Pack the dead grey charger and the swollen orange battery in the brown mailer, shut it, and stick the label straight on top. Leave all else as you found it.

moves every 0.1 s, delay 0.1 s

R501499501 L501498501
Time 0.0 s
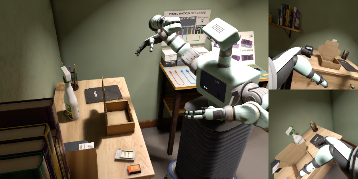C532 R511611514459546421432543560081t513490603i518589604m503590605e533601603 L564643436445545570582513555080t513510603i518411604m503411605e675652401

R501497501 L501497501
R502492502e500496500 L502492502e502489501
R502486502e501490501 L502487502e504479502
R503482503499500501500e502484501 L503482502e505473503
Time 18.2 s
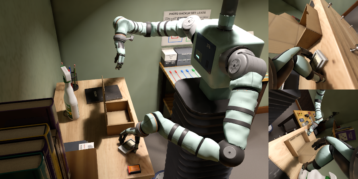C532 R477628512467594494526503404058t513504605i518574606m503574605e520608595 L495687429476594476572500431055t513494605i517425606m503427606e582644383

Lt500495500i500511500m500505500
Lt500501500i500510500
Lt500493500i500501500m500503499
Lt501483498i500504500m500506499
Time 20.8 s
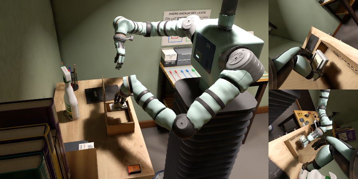C532 R477628513467594494526503404058t513504605i518574606m503574605e520608595 L479670479470595493521499402044t513488605i517431605m504431605e545636407

L499538503
L501529498
L502519498
L502513499
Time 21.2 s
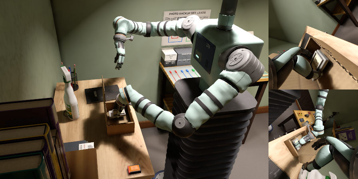C532 R477628512467594494526503404058t513504605i518574606m503574605e520608595 L478683480470595494520500402044t513488605i517431605m504431605e548640411

L501511499
L501506499
hold
hold
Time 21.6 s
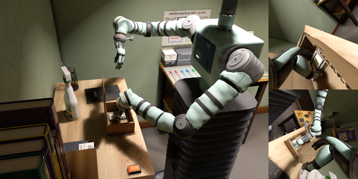C532 R477628512467594494526503404058t513504605i518574606m503574605e520608595 L478686480470595494520500402046t513490605i517431605m504431605e549641412

Lt500483497i500509499m500508498
Lt500494500i500503500m500503500
Lt500501500i500499500m500499500
Lt500501500
Lt500501500i500498500m500498500
Lt500502500i500497500m500497500
Lt500506500i500493500m500494500
Lt500506500i500492500m500495500
L501499500t500504500i501493500m500498500
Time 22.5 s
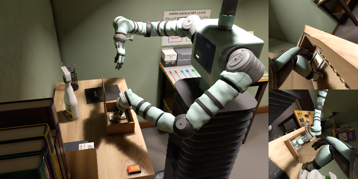C532 R477628512467594494526503404058t513504605i518574606m503574605e520608595 L478686480470595494520500402055t513494605i517426605m504426606e549641412

Li501495500
hold
Li500499500
hold
Li500501500m500500499
Li500502500
L501496500t500499500
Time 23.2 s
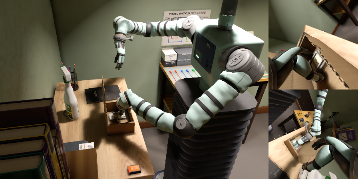C532 R477628512467594494526503404058t513504605i518574606m503574605e520608595 L478686480470595494520500402060t513497605i518421605m504426605e549641412

L503485500i500503500m499499500
L505471500i500503500
L506459500i500503500
L508452496e492486488
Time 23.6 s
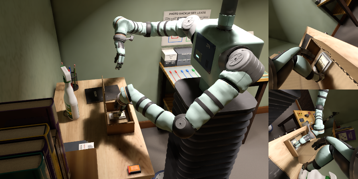C532 R477628512467594494526503404058t513504605i518574606m503574605e520608595 L480672480470595494520500402058t513496605i518425605m503425605e547638409

L512459482m501500500
L516471467500500500500
L518484456
L518494450500501500500
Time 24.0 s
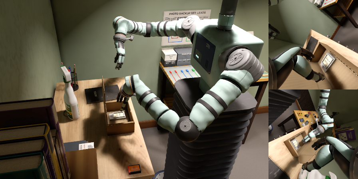C532 R477628513467594494526503404058t513504605i518574606m503574605e520608595 L486662468469595493520500402058t513496605i518425605m504425605e551634396

L518499448
L519500448500500500500e533496466
L519500449
L518500449499500500500
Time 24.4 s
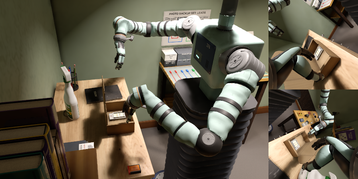C532 R477628512467594494526503404058t513504605i518574606m503574605e520608595 L495662443468595494520500402058t513496605i518425605m504425605e566631380

L518500449
L518499449500500500500
L518499449500500501500e536488479
L518500449e535489483
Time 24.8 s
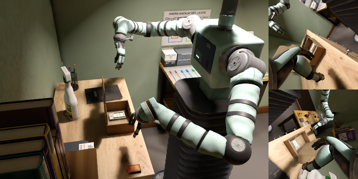C532 R477628512467594494526503404058t513504605i518574606m503574605e520608595 L502662423467594494519500402058t513496605i518425605m504425605e582626369

L518500450
L517500452
L514499462499500500500
L509499474
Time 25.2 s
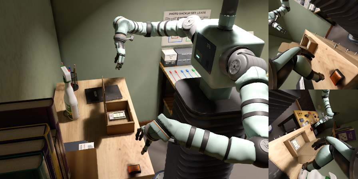C532 R477628512467594494526503404058t513504605i518574606m503574605e520608595 L509662403467594494519500402058t513496605i518425605m504425605e595620363

L505499488500500500500
L502499497
hold
hold
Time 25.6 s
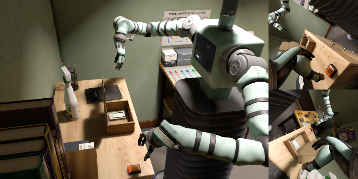C532 R477628512467594494526503404058t513504605i518574606m503574605e520608595 L510662400467594494519500402058t513496605i518425605m504425605e597619363

hold
hold
hold
L502499501
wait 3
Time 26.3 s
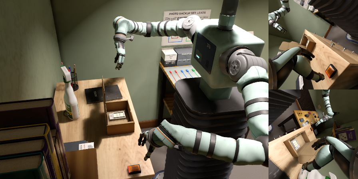C532 R477628512467594494526503404058t513504605i518574606m503574605e520608595 L510662400467594494519500402058t513496605i518425605m504425605e597619363

L497509500
L493520499
L491528499
L489533498499501501500
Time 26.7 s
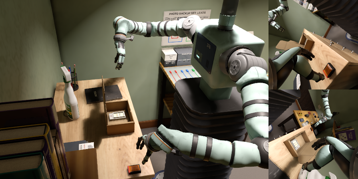C532 R477628512467594494526503404058t513504605i518574606m503574605e520608595 L507673399467594494519500402058t513496605i518425605m504425605e595624365

L491529498
L493521499
L495516500
L496514500
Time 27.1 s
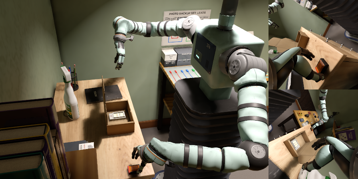C532 R477628512467594494526503404058t513504605i518574606m503574605e520608595 L503683399466594494518500402058t513496605i518425605m504425605e591631370

L496513500
L496511500
L498505500
L500501500500500500500
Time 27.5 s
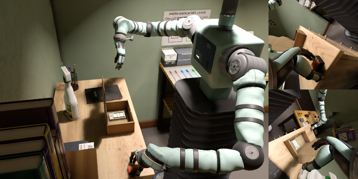C532 R477628512467594494526503404058t513504605i518574606m503574605e520608595 L502687398466594494518500402058t513496605i518425605m504425605e589634372

hold
hold
L501499501t500495500i500506500m500506500
Lt500490500i500512500m500511500
Lt500489500i500512500m500512500
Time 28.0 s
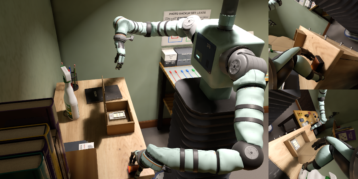C532 R477628512467594494526503404058t513504605i518574606m503574605e520608595 L502687399466594494518500402054t513494605i517427605m504428605e589634372

Lt500490500i500512500m500512500
Lt500490500i500511500m500510500
Lt500491500i501505500m500505500
Lt500502500i501505500m500499500
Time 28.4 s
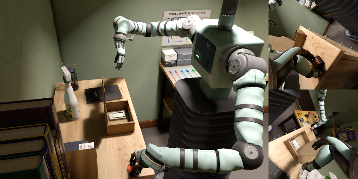C532 R477628512467594494526503404058t513504605i518574606m503574605e520608595 L502687399466594494518500402030t513483605i517440606m504441606e589634372

Lt500498499i500502499m500502499
Lt500494498i500505499m500504499
Lt501488498i500507499m500505499
Lt501488498i500507499
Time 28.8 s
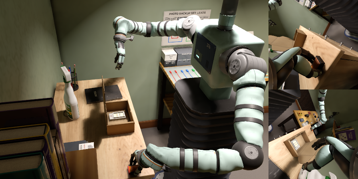C532 R477628512467594494526503404058t513504605i518574606m503574605e520608595 L502687399466594494518500402029t513483604i517440605m504441605e589634372

Lm500505499
Li500508498
hold
hold
L500487501
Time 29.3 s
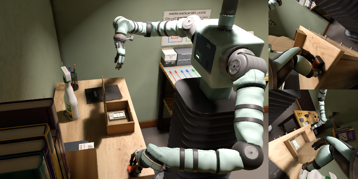C532 R477628512467594494526503404058t513504605i518574606m503574605e520608595 L502687399466594494518500402028t513482605i517441605m504441606e589634372

L499475506
L496470520t500492498i500505499m500504499
L493469534
L491469540
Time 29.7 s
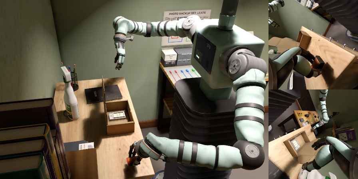C532 R477628512467594494526503404058t513504605i518574606m503574605e520608595 L499675407466594493518500402029t513483604i518441605m504441606e586629370

L491471542
L490476544t500490499
L489480546t500491499e472504514
L489485546e470506518
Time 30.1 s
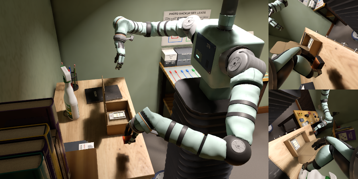C532 R477628512467594494526503404058t513504605i518574606m503574605e520608595 L493664429466594493518499402029t513483605i518441605m504441606e575629373

L488491547501500499500e469507522
L487495548
L487497549500499499500t500490498i500506499
L487499549500499499500t500489498m500505499
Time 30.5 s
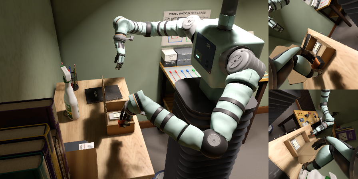C532 R477628512467594494526503404058t513504605i518574606m503574605e520608595 L487663450469595493519499402029t513483605i518441605m504441606e561631384

L488503546t500488497m500505498
L490517535501500500500i500507498
L493531522
L497537510
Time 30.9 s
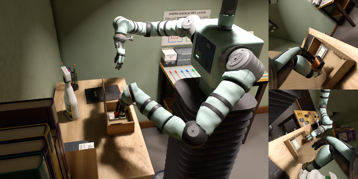C532 R477628513467594494526503404058t513504605i518574606m503574605e520608595 L482671463470595493519499402028t513483604i518442605m504442605e553636396

L500535501500499500500
L501527498
L502517498
L502512498t501490498i499505499m500504499
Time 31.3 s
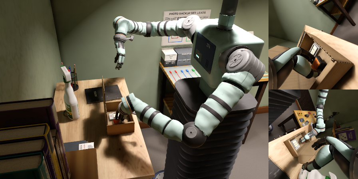C532 R477628512467594494526503404058t513504605i518574606m503574605e520608595 L482683464470595493520499402028t513483604i518442605m504442605e555640400

L501509499t501492499i499504500e504507505
L501505500
hold
Lt500490498i500504499m500503499
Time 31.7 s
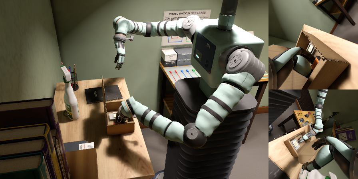C532 R477628512467594494526503404058t513504605i518574606m503574605e520608595 L482686464470595493520500402029t513483605i517442606m504442605e556642401

Lt500489498i500505499
Lt500491499i500504499
Lt500497500i500501500m500501500
Lt500501500i500499500m500499500
Lt500502500
Lt500502500i500498500m500498500
Lt500502500i500497500m500497500
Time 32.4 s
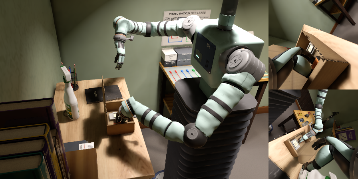C532 R477628512467594494526503404058t513504605i518574606m503574605e520608595 L482686464470595493520500402032t513485605i517441605m503441605e556642401

Lt500505500i500491500m500493500
Li501490500
Lt500501500i501490500
Li501493500m500498500
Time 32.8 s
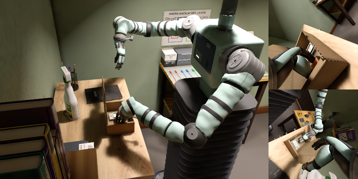C532 R477628512467594494526503404058t513504605i518574606m503574605e520608595 L482686464470595493520500402042t513490605i517435605m503435605e556642401

Li501495500
hold
Li501498500
Li501499500
hold
Rt500502500i500498500m500497500 L501497500i501500501
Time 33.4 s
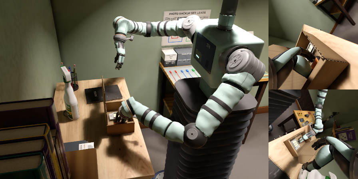C532 R477628512467594494526503404058t513504605i518574606m503574605e520608595 L482686464470595493520500402043t513488605i518430605m503434605e556642401

R499500498501497500500t500505500i500496500m500495500 L503485500i501501501
R496503495502494501500m500495500 L505471500i500503500
R493505492503492501500t500504500i500496500m500495500 L506458501500501500500i499503500
R491506490504489501500t500504500i500496500m500496500 L506449499499502500500
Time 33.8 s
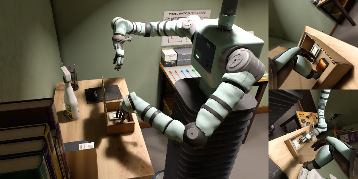C532 R475629511467594494534506406049t513508605i518570606m504569605e517607592 L483675464469595493520499402042t513488605i518432605m503434605e554638397

R490507489504488501500i500498500m500499500 L505449495498506500500
R491507489504488501500t501516498i500490499m500495499 L503451490497511500500
R490507490504488501500t500502500i500498500m500499500 L501457486495515499500
R490507490505488501500t501514498i500490499m500494499 L499464483494517499500
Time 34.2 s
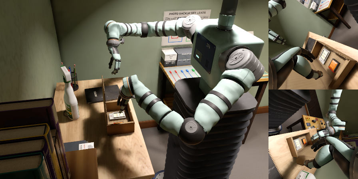C532 R469634505467594493553513416035t513517604i518564605m504565605e512605584 L484653459468594493502493400042t513488605i518433606m503434605e548625391

R490506489505488502500t499494500i500503500m500501500 L499467482494518499500
R490506489504488502500 L498468482494518499500e488475498
R491507490504488501500t499492501 L493474482494518499500
R490507490504488501500i500503500 L488481482494518499500
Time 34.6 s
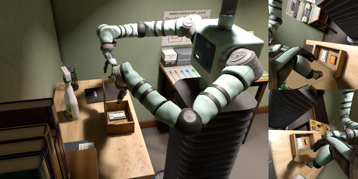C532 R465638500467594493568519429040t512513604i518566605m504566605e507602575 L482641451467594493474484405042t513488605i518433606m503434605e543614389

R490506491504489501500 L482491480494517499500
R492505492504490501500 L478499480494516500500
R494504494503492502500 L481501484495513500500
R497502496502495501500 L487501490496509500500
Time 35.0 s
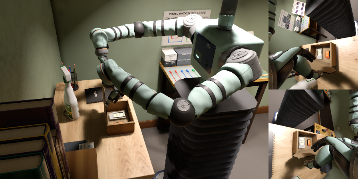C532 R461641497467594493576523440041t512512605i518567605m504566605e504599566 L473641444467594494455478413042t513488605i518433606m503434605e537608394

L494499495
R502498500 L500498499499501501500
R502498501500500501500
hold
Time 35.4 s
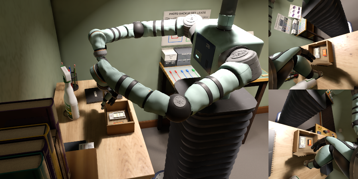C532 R461641497466594493577524441041t512512605i518567605m504566605e504598565 L472641443466594493452476416042t513488605i518433606m503434605e536607395

R501500500t500504500i500497500m500498500 L501500500500500500500t500497500i500503500m500503500
R500506500t500506500i500495500m500496500 L500506500t500495500i500505500m500505500
R500512502m500496500 L500512500i500505500m500505500
R501515502499500500500t500505500i500495500m500496500 L501515500t500495500i500506500m500505500
